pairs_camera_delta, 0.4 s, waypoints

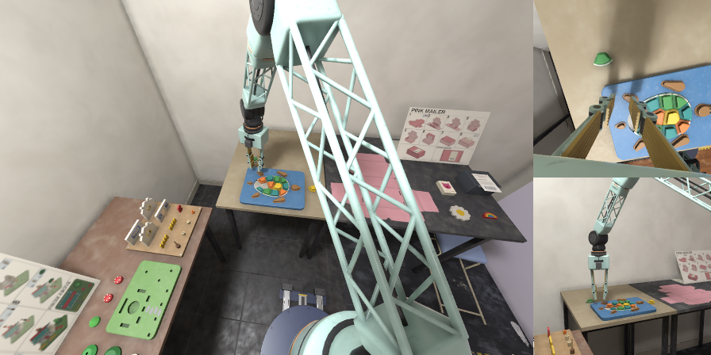R -59 -66 1043, 0 66 75, 89 34 -30, 36. Base. Camera 1582, 0 -65 -76

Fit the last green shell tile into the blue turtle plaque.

position x=-10 y=-30 z=+26 rotation rx=+0.5 ry=-24.5 rz=-28.1 | base forward=+0 left=+0 turn_left=+0.0
